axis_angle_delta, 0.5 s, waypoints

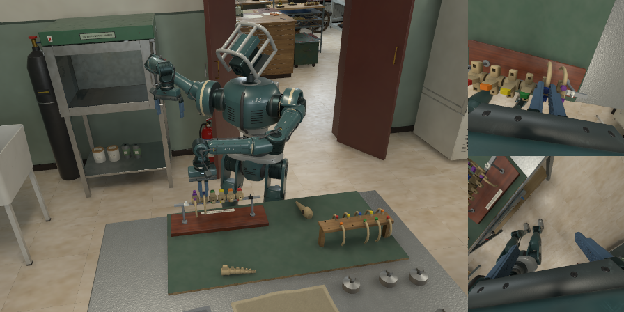R 289 -300 415, 0 0 -100, 0 -100 0, 110. L 537 -33 190, 5 2 -100, 49 -87 1, 11. Base. Camera 1677 571 1079, -81 -33 -49, -36 93 -3

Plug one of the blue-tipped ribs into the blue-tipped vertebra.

right position: 0.0 0.0 0.0
left position: 0.1 0.1 -1.2; rotation: -0.33 -0.17 -0.93 0.8; gripper: 0.0
base: 0.0 0.0 0.0
